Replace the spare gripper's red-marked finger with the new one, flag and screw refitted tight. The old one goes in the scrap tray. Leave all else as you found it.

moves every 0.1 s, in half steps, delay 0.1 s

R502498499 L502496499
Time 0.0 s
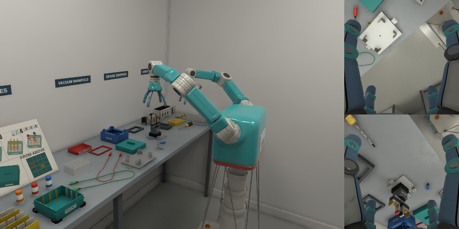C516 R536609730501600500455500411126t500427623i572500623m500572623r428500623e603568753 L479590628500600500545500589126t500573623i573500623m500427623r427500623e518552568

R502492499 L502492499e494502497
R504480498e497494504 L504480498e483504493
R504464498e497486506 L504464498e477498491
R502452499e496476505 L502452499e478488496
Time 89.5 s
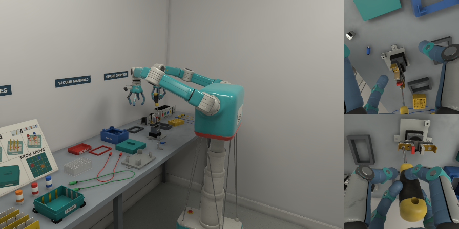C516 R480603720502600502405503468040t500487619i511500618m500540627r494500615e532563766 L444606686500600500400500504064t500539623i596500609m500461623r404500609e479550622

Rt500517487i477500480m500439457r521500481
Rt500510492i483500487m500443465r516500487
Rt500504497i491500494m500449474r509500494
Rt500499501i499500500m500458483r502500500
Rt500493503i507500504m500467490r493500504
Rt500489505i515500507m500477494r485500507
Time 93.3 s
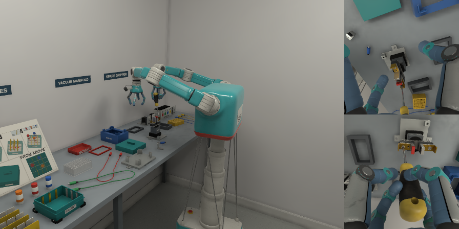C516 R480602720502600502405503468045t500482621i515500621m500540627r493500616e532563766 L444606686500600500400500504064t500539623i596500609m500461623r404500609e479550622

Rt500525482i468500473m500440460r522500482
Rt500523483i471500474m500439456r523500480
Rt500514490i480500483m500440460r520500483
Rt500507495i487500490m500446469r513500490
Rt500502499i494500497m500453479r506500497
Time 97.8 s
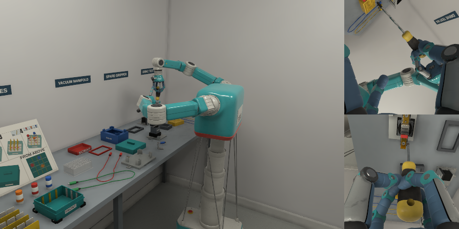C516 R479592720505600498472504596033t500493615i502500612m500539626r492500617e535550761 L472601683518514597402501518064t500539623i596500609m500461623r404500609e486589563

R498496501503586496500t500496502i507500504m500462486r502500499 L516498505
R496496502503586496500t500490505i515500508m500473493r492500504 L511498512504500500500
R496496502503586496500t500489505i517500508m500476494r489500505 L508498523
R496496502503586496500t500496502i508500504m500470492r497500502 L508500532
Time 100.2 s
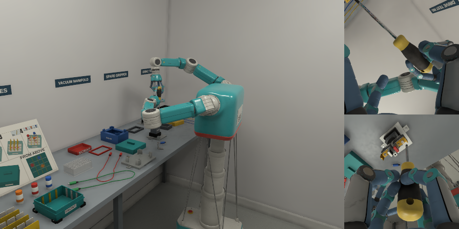C516 R476591723508599492593490464041t500485619i511500618m500539626r486500620e537544757 L478601702519504598402500519064t500539623i596500609m500461623r404500609e479599578

Rt500519488i477500483m500448470r529500479
Rt500526481i467500471m500443458r539500467
Rt500517487i477500480
Rt500508495i489500493m500446468r529500478 L503498505502500499500
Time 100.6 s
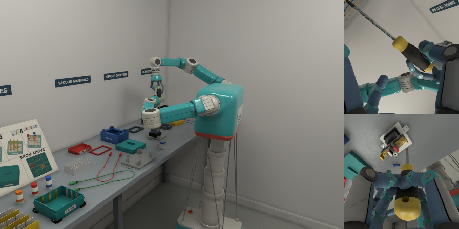C516 R476591723508599492593490464033t500493615i501500612m500539626r490500618e537544757 L478601702519504598402500519064t500539623i596500609m500461623r404500609e479599578

Rt500502499i497500499m500451477r513500491 L504498512504500498500
Rt500497502i504500503m500459484r504500497 L503496523506500495500
Rt500491505i512500507m500469491r495500502 L505496536511500492500
Rt500488506i518500509m500476495r489500505 L507496544511500494500
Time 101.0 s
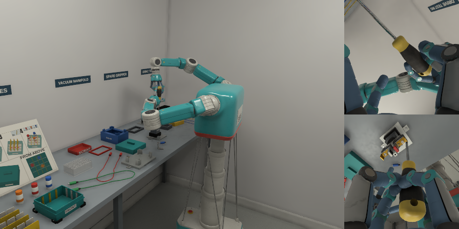C516 R476591723508599492593490464037t500490617i503500614m500540626r493500617e537544757 L478601706519500598402502519064t500539623i596500609m500461623r404500609e478602580

Rt500491504i515500507 L507496544507500496500
Rt500508495i491500494m500458483r514500492 L508494541
Rt500523485i470500478m500447467r535500474 L510496536
Rt500526481i467500471m500444457r541500465 L508496528
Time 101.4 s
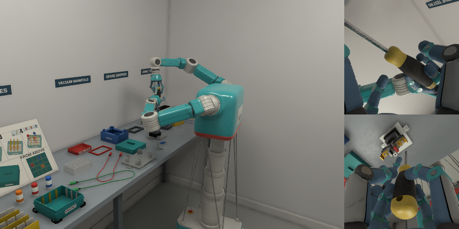C516 R476591723508599492593490464035t500487618i511500617m500535626r479500623e537544757 L480600715519495598402504519064t500539623i596500609m500461623r404500609e477607589

Rt500515490i480500483m500444458r540500466 L507496517
Rt500508495i490500493m500448468r533500476 L504496507
Rt500503499i498500500m500452477r519500487
Rt500497502i505500504m500459485r505500497
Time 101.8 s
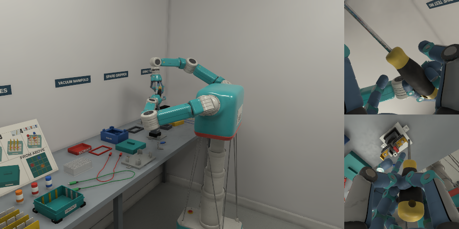C516 R476591723508599492593490464034t500492615i502500612m500540626r493500617e537544757 L480600718519495598402504519064t500539623i596500609m500461623r404500609e476607594

Rt500491505i513500507m500469491r496500502
Rt500488505i518500508m500476494r490500504
Rt500493503i515500507m500474493r492500503
Rt500510495i490500494m500456481r515500491
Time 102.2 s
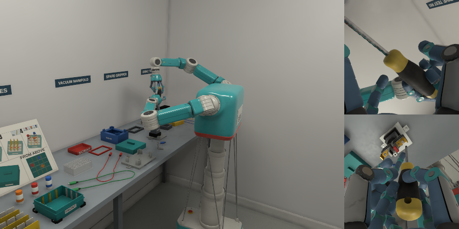C516 R476591723508599492593490464042t500482620i514500619m500538626r483500621e537544757 L480600718519495598402504519064t500539623i596500609m500461623r404500609e476607594

Rt500524485i470500478m500446466r535500474
Rt500524482i468500472m500443458r540500466
Rt500514489i480500483
Rt500508494i489500491m500446467r531500476
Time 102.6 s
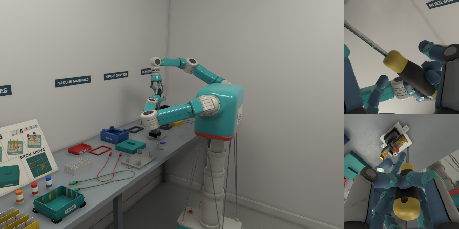C516 R476591723508599492593490464032t500493615i502500612m500539626r489500619e537544757 L480600718519495598402504519064t500539623i596500609m500461623r404500609e476607594

Rt500503498i496500498m500451476r516500489
Rt500497501i503500502m500458483r504500497 Lt500496500m500504500
Rt500491504i511500506m500468490r496500502 L502496504t500488500m500512500
Rt500487506i517500509m500476495r489500505 L504494507t500488500m500513500
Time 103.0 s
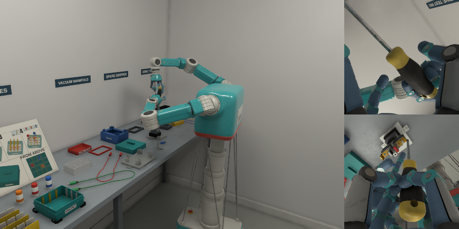C516 R476591723508599492593490464037t500490616i504500614m500540626r493500617e537544757 L480600718519495598402504519060t500537623i596500609m500463624r404500609e476607594

Rt500494503i511500506m500470491r495500502 L504494507t500487500m500513500
Rt500511494i488500492m500453478r517500489 Lt500487500m500513500
Rt500525483i469500474m500444461r536500470 Lt500487500m500513500
Rt500523484i471500474m500443458r539500467 Lt500496499m500506498
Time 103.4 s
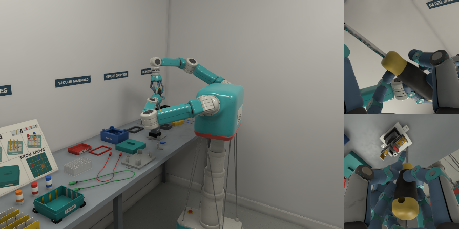C516 R476591723508599492593490464034t500490617i507500616m500536626r482500622e537544757 L480600720519495598402504519028t500520624i596500609m500478624r404500609e475606595

Rt500512492i484500487m500444461r535500471 Lt500488494i498500501m500518491r503500503
Rt500507497i493500496m500447471r524500482 Lt500479487i496500503m500530480r505500504
Rt500501500i500500501m500454479r515500490 Lt500472481i495500504m500536472r505500504
Rt500495503i508500505m500463487r506500496 Li495500504m500535473r505500504
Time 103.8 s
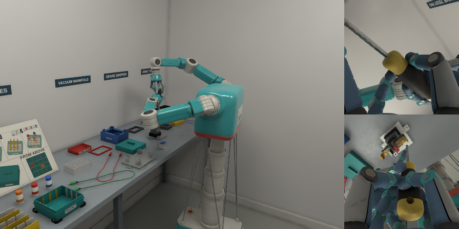C516 R476591722508599492593490464034t500492616i502500613m500539626r490500619e537544757 L481600720519495598402504519019t500516623i594500610m500483622r407500612e475606595

Rt500490505i515500508m500473493r497500501 Lt500475482r505500504
Rt500489505i517500508m500477495r495500502 Lt500476483i495500504m500535473r505500504
R502498504t500502499i499500499m500462486r511500494 Lt500478485i495500504r506500504
Rt500518488i477500482m500448470r528500479
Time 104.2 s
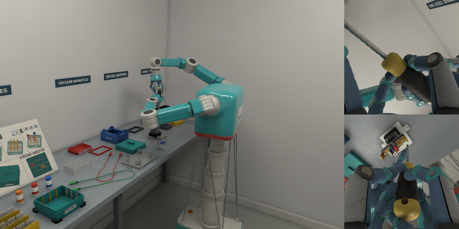C516 R476591722508599492593490464043t500482621i516500620m500538626r483500621e537544757 L480600720519495598402504519016t500513621i592500612m500483623r411500614e475606595

Rt500526481i467500471m500441457r536500468 Li495500504m500536472r504500503
Rt500517487i477500480 Lr506500504
Rt500509494i489500492m500445466r530500477
Rt500504498i497500499m500451475r521500485 Lr504500503
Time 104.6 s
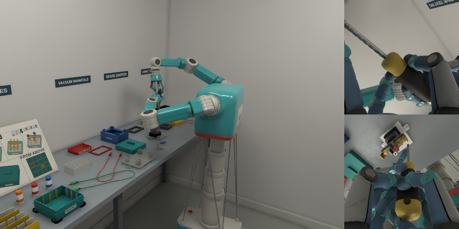C516 R476591722508599492593490465032t500493615i501500611m500538626r488500620e537544757 L480600720519495598402504519016t500513621i592500612m500483623r412500615e475606595

Rt500498501i504500503m500459483r513500492
Rt500493504i512500507m500469490r504500498
Rt500488506i518500509m500478495r496500501
Rt500492504i514500506m500476494r499500500
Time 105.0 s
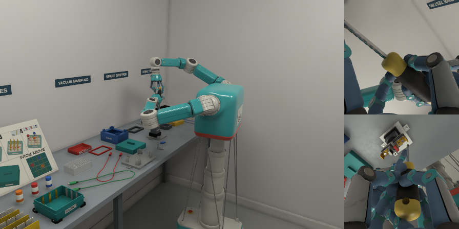C516 R476591722508599492593490464038t500487618i508500617m500538626r485500621e537544757 L480600720519495598402504519016t500513621i592500612m500483623r410500614e475606595

Rt500503498i497500498m500465487r512500494
Rt500501499i499500499m500473491r506500497
Rt500486502i514500503m500490496r489500501
Rt500473504i529500505m500503497r477500502
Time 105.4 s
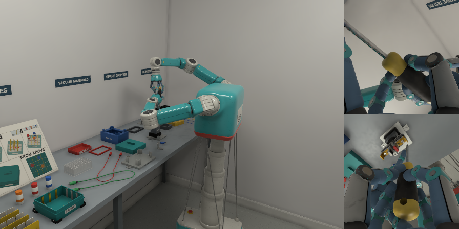C516 R476591723508599492593489464040t500484620i514500619m500537626r483500621e537544757 L480600720519495598402504519016t500513621i592500613m500483623r411500614e475606595

Rt500476503i527500503m500505497r474500502
Rm500506498r479500501
Rr491500500 Lt500479486i495500504m500536471
Rm500502500
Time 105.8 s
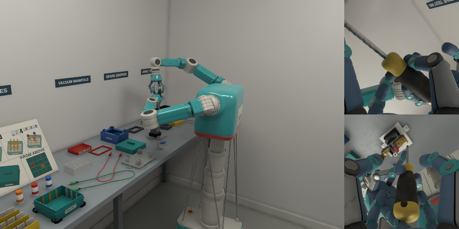C516 R476591723508599492593490464072t500458623i541500623m500543623r458500623e537544757 L480600720519495598402504519016t500513621i592500612m500483623r411500614e475606595

Ri501500500m500499500
Rm500499500r501500500 Lt500480488i493500505m500535473
Lt500486492i493500505m500528481
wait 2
R504496498503506501500
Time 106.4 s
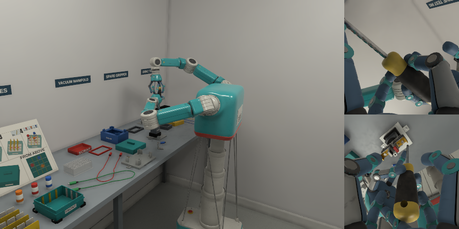C516 R476591723508599492593490464073t500457623i543500623m500543623r457500623e537544757 L480600720519495598402504519017t500514622i590500614m500483623r411500614e475606595

R505496497504512500500
R508494494507522501500
R509492491510530502500
R508492489513532502500
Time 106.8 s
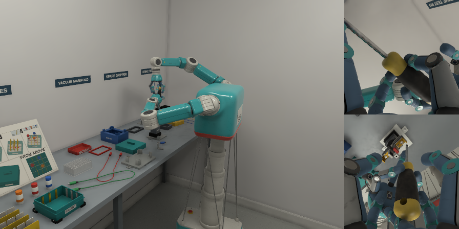C516 R476591722507600495588492453073t500457623i543500623m500543623r457500623e538543756 L480600720519495598402504519017t500514622i590500614m500483623r411500614e475606595

R508494489513532502500
R509492491512534501500e507480478
R509492491512534501500
R511492490512532501500
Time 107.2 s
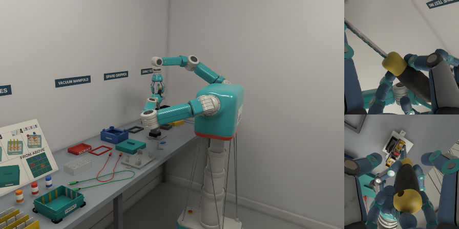C516 R478590720506600503573498432073t500457623i543500623m500543623r457500623e539539752 L480600720519495598402504519017t500514622i590500614m500483623r411500614e475606595

R511494490510530502500
R508496494508524503500
R504496495505516502500
R503496496503508501500
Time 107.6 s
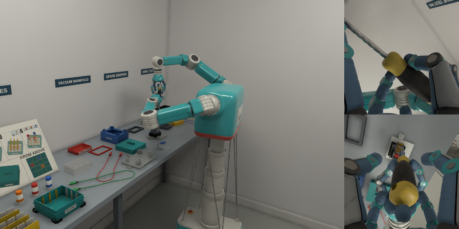C516 R479589719506599509558504419073t500457623i543500623m500543623r457500623e540536749 L480600720519495598402504519017t500514622i590500614m500483623r411500614e475606595

hold
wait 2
Rt500505500i495500500m500495500r505500500
hold
Rt500505500i495500500m500495500r505500500
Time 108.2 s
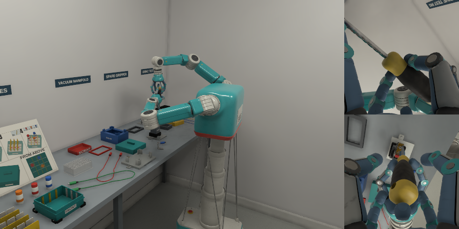C516 R479589719506599509556504418069t500459624i541500623m500541623r459500623e540536748 L480600720519495598402504519017t500514622i590500614m500483623r411500614e475606595

Rt500506500i495500500m500495500r505500500
Rt500506500i495500500m500495500r505500500
Rt500506500i495500500m500495500r505500500
Rt500506500i495500500m500495500r505500500
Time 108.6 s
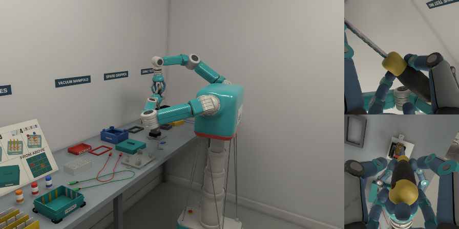C516 R479589719506599509556504418056t500466624i535500623m500535623r465500623e540536748 L480600720519495598402504519017t500514622i590500614m500483623r411500614e475606595

Rt500506500i495500500m500495500r505500500
Rt500506500i495500500m500495500r505500500 Lt500486492m500529480
Rt500506500i495500500m500495500r505500500
Rt500506500i495500500m500495500r505500500
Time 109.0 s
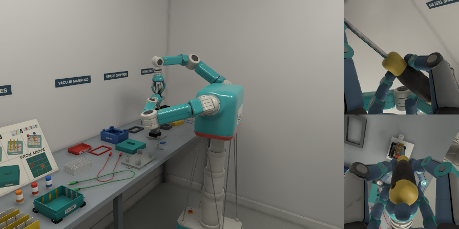C516 R479589719506599509556504418043t500474624i530500623m500530623r471500623e540536748 L480600720519495598402504519017t500514622i590500614m500483623r411500614e475606595

Rt500506500i495500500m500495500r505500500
Rt500506500i495500500m500495500r505500500
Rt500506500i495500500m500495500r505500500
Rt500506500i495500500m500495500r506500500
